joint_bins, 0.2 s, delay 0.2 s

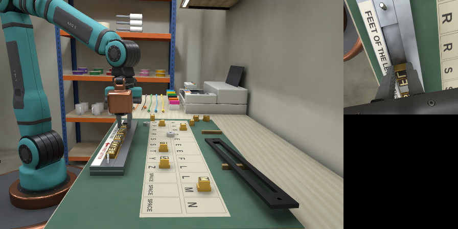R joints 15 -13 129 0 64 60, 472 -110 46, 0 0 -100, 97 26 0, 20. Camera 777 -855 263, -19 96 -22, 98 20 3

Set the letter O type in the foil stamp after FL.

127 127 126 128 131 127 74
